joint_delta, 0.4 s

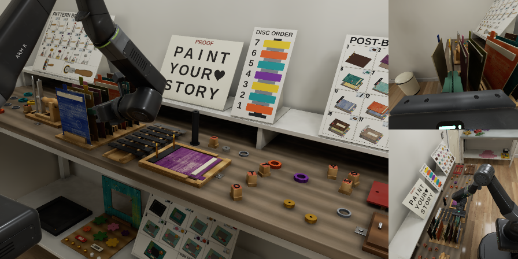R joints 20 51 87 70 88 39, 513 33 111, 11 96 -26, 99 -10 5, 1. Torso joints 458. Base. Camera -243 -716 462, 82 43 -37, 47 -88 2

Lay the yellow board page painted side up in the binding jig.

R527490489484527518499 B500500500
